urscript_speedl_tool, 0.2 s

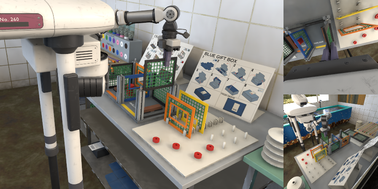R 136 326 1101, 0 100 0, 52 0 -85, 4. Base. Camera 1405, 3 41 91, 100 -6 0

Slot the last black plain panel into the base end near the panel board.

speedl(in_tool([0.000, 0.000, 0.021, 0.00, 0.00, 0.00]), a=5)
rq_move(255)
set_base([0.000, 0.000, 0.00])
